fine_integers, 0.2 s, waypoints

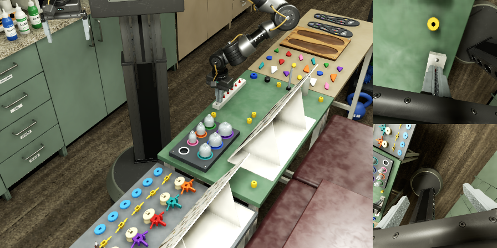R 364 -230 492, 0 0 -100, 0 -100 0, 110. L 165 317 35, 0 0 -100, -67 -74 0, 4. Base. Camera 1623 23 1125, -77 8 -64, 12 99 -2
36417,-23006,49186,-31410,-5,2,11000,16532,31721,3508,-29329,11244,79,366,0,0,0

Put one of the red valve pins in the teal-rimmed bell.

36426,-22971,49188,-31409,-9,3,11000,16539,31727,4147,-29344,11247,59,0,1,6,2
